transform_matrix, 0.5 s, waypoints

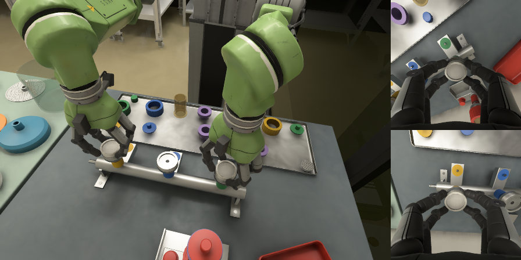R 634 -109 133, 0 0 -100, -19 98 0, 32, tips 19 -24 146, 18 24 146, -18 23 147, -18 -24 146. L 614 150 134, 0 0 -100, 49 87 0, 31, tips 19 23 147, 18 -24 146, -18 -23 147, -18 23 146. Base. Camera 852 132 518, -63 -14 -76, -27 96 4
right matrix: -0.982 -0.188 -0.003 0.634 -0.188 0.982 0.004 -0.109 0.002 0.004 -1.000 0.133; gripper: 0.032; thumb: 0.019 -0.024 0.146; index: 0.018 0.024 0.146; middle: -0.018 0.023 0.147; ring: -0.018 -0.024 0.146
left matrix: -0.871 0.491 0.003 0.614 0.491 0.871 -0.002 0.150 -0.003 0.000 -1.000 0.134; gripper: 0.031; thumb: 0.019 0.023 0.147; index: 0.018 -0.024 0.146; middle: -0.018 -0.023 0.147; ring: -0.018 0.023 0.146
base: 0.000 0.000 0.000

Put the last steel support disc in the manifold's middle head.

right matrix: -0.982 -0.188 -0.002 0.626 -0.188 0.982 0.003 -0.116 0.001 0.003 -1.000 0.161; gripper: 0.061; thumb: 0.018 -0.038 0.146; index: 0.018 0.038 0.146; middle: -0.018 0.038 0.147; ring: -0.018 -0.039 0.146
left matrix: -0.935 0.356 0.004 0.614 0.356 0.935 -0.002 0.151 -0.005 -0.001 -1.000 0.161; gripper: 0.060; thumb: 0.018 0.038 0.147; index: 0.018 -0.039 0.146; middle: -0.018 -0.037 0.147; ring: -0.018 0.038 0.146
